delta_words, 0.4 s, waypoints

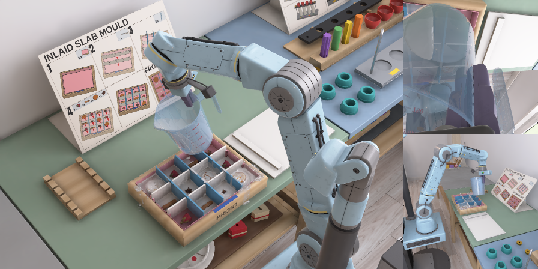R -29 1016 1124, 27 95 17, 36 -26 89, 3. Base. Camera 2014, 0 71 70, 100 0 0

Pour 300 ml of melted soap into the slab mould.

R right 36 down 11 away 65 tipnear 1 cw 17 tipleft 6 close 3 B500500500
